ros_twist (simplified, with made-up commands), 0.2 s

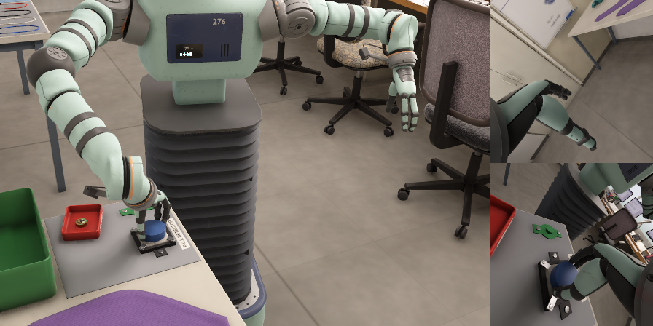R 508 -166 30, 0 -1 -100, -81 58 0, 47, tips 14 8 105, 18 67 106, 3 68 105. L 381 411 180, 0 0 -100, -100 0 0, 81, tips 13 10 103, 18 -89 104, 3 -89 105. Base. Camera 1423 -189 718, -84 20 -51, 21 98 4

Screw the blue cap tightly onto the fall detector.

right_twist: {linear: {x: 0.001, y: 0.005, z: -0.001}, angular: {x: -0.02, y: -0.04, z: -2.23}}
right_gripper: {position: 0.032}
right_thumb: {thumb_x: 0.000, thumb_y: 0.000, thumb_z: 0.000}
right_index: {index_x: 0.000, index_y: 0.000, index_z: 0.000}
right_middle: {middle_x: 0.000, middle_y: 0.000, middle_z: 0.000}
left_twist: {linear: {x: 0.000, y: 0.000, z: 0.000}, angular: {x: 0.00, y: 0.00, z: 0.00}}
left_gripper: {position: 0.081}
left_thumb: {thumb_x: 0.000, thumb_y: 0.000, thumb_z: 0.000}
left_index: {index_x: 0.000, index_y: 0.000, index_z: 0.000}
left_middle: {middle_x: 0.000, middle_y: 0.000, middle_z: 0.000}
cmd_vel: {linear: {x: 0.000, y: 0.000}, angular: {z: 0.00}}
